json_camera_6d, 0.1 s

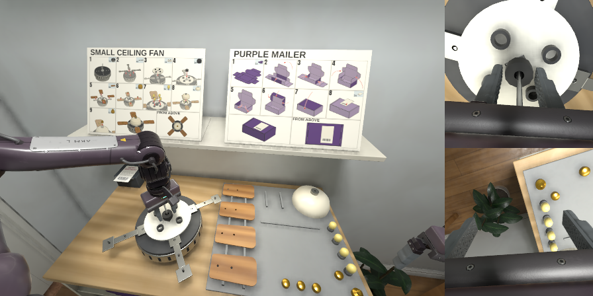R 461 273 375, 0 83 56, -95 -18 26, 110. L -196 230 606, -1 83 56, -77 35 -53, 41. Base. Head 19 34. Camera 1492, 0 -83 -56
{"right": {"position": [0.461, 0.273, 0.375], "rotation": [-0.318, 0.534, -0.783, -0.948, -0.178, 0.264], "gripper": 0.110}, "left": {"position": [-0.196, 0.230, 0.606], "rotation": [0.636, 0.438, -0.636, -0.772, 0.353, -0.528], "gripper": 0.041}, "base": [0.000, 0.000, 0.000], "head": [0.325, 0.596]}

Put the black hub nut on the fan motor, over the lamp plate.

{"right": {"position": [0.461, 0.273, 0.375], "rotation": [-0.318, 0.534, -0.783, -0.948, -0.178, 0.264], "gripper": 0.110}, "left": {"position": [-0.196, 0.230, 0.606], "rotation": [0.635, 0.438, -0.636, -0.772, 0.354, -0.527], "gripper": 0.045}, "base": [0.000, 0.000, 0.000], "head": [0.325, 0.597]}
